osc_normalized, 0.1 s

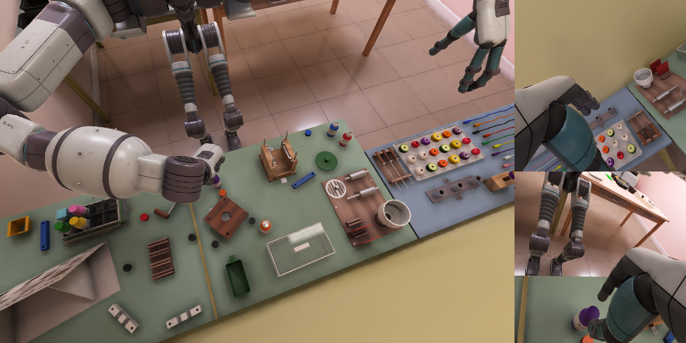R 624 -38 101, 1 0 -100, -84 54 -1, 18, tips 21 31 153, 23 85 154, 9 54 93. L 599 660 325, 0 0 -100, -100 0 0, 119, tips 22 14 152, 30 -130 154, 6 -130 154. Base. Camera 957 14 767, -41 12 -91, 27 96 0

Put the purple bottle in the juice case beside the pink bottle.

[0.001, 0.001, 0.028, 0.002, -0.005, -0.086, 0.69, 0.000, 0.000, 0.000, 0.000, 0.000, 0.000, 0.000, 0.000, 0.000, 0.000, 0.000, 0.000, 0.000, 0.000, 0.000, -1.00, 0.000, 0.000, 0.000, 0.000, 0.000, 0.000, 0.000, 0.000, 0.000, 0.000, 0.000, 0.000]
